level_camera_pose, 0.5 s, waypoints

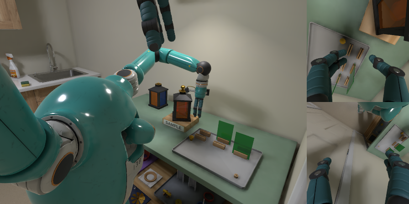R 12 10 305, 24 97 -4, 16 0 99, 126, tips 0 -75 146, 12 74 147, -12 74 147. L 242 411 857, 0 100 2, 39 -2 92, 53, tips 0 36 146, 12 -34 147, -12 -35 147. Base. Camera 561, 0 38 92, 100 0 0
R503503326524597496516500599126t500500500i500500500m500500500 L561603464500600502539498592053t500500500i500500500m500500500 B500500500

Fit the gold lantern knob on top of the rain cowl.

L551620450499600501522499598054t500499500
